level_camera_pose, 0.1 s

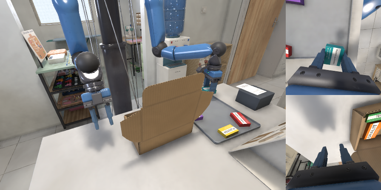R -161 334 377, 17 91 -39, 92 0 40, 40. L 358 389 690, 0 100 0, -13 0 99, 51. Base. Camera 1234, -3 51 86, 100 5 0
R460583344517591461592500540040 L590597423500600500487500599051 B500500500

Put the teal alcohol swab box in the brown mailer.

L585596419501600500495500600045
